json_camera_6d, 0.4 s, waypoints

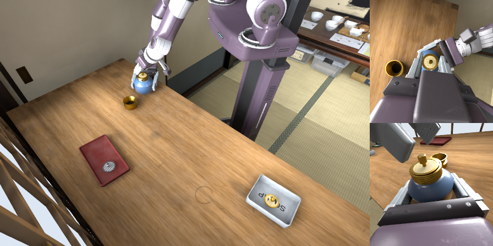R -198 -178 1042, -14 89 -43, -99 -11 9, 92. L -195 -245 977, -49 19 85, 65 -56 51, 42. Camera 694, 2 -66 -75
{"right": {"position": [-0.198, -0.178, 1.042], "rotation": [-0.029, -0.434, -0.901, -0.990, -0.113, 0.087], "gripper": 0.092}, "left": {"position": [-0.195, -0.245, 0.977], "rotation": [-0.572, -0.805, -0.155, 0.654, -0.562, 0.506], "gripper": 0.042}}

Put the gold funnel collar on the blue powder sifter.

{"right": {"position": [-0.198, -0.178, 1.042], "rotation": [-0.028, -0.434, -0.901, -0.990, -0.114, 0.086], "gripper": 0.083}, "left": {"position": [-0.215, -0.207, 0.947], "rotation": [-0.899, -0.408, -0.156, 0.288, -0.822, 0.490], "gripper": 0.061}}
